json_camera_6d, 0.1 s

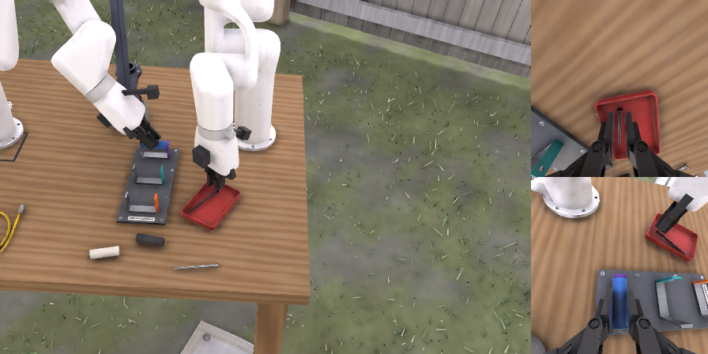R -285 -99 1369, 60 65 46, -2 58 -81, 19. L -116 3 1308, -5 70 71, 76 49 -43, 14. Camera 1816, 5 -70 -71
{"right": {"position": [-0.285, -0.099, 1.369], "rotation": [0.797, -0.483, -0.361, -0.016, 0.582, -0.813], "gripper": 0.019}, "left": {"position": [-0.116, 0.003, 1.308], "rotation": [0.652, -0.515, 0.556, 0.756, 0.494, -0.429], "gripper": 0.014}}

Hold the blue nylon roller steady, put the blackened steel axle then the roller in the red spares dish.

{"right": {"position": [-0.285, -0.099, 1.369], "rotation": [0.798, -0.483, -0.361, -0.016, 0.582, -0.813], "gripper": 0.000}, "left": {"position": [-0.096, -0.018, 1.290], "rotation": [0.649, -0.518, 0.556, 0.759, 0.493, -0.426], "gripper": 0.014}}
